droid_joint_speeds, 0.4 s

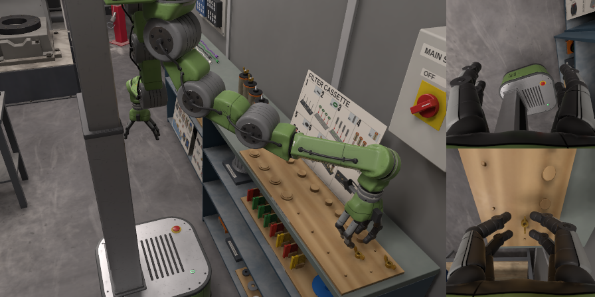R joints 46 29 31 34 141 116 95, 464 -601 829, 0 0 -100, 100 0 0, 30, tips 18 -23 147, 18 23 146, -18 23 146, -18 -23 147. L joints 92 -10 -10 98 28 -93 94, 74 431 608, 0 0 -100, 93 -36 0, 126, tips 18 74 147, 18 -74 147, -18 -74 147, -18 74 147. Torso joints 709. Base. Camera -160 -1157 1622, 31 76 -57, 93 -36 3

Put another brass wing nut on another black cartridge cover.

[0.00, -0.01, 0.01, 0.01, -0.01, 0.01, 0.00, 0.76, 0.000, 0.000, 0.000, 0.000, 0.000, 0.000, 0.000, 0.000, 0.000, 0.000, 0.000, 0.000, 0.00, 0.01, 0.00, -0.01, 0.00, 0.00, 0.00, 0.00, 0.000, 0.000, 0.000, 0.000, 0.000, 0.000, 0.000, 0.000, 0.000, 0.000, 0.000, 0.000, 0.000, 0.018, -0.064, 0.000]
